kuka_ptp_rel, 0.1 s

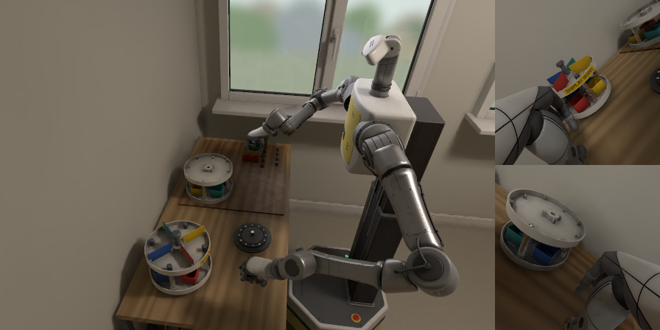R joints 15 60 -47 128 15 -69 68, 515 -291 151, 0 1 -100, 100 -1 0, 20, tips 14 25 134, 17 76 135, 7 47 81, -11 43 72. L joints -27 74 -13 121 26 -19 36, 440 476 150, 20 -5 -98, -94 27 -21, 12, tips 16 -31 122, 18 -72 124, 7 -47 80, -11 -43 71. Torso joints 807. Base. Camera 394 1145 1129, 9 -80 -59, -99 -12 2

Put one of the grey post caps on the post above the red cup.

R: PTP_REL {A1 -3.71, A2 1.51, A3 0.82, A4 0.41, A5 -1.98, A6 2.60, A7 0.46}
R: GRIP(20.4)
L: GRIP(11.8)
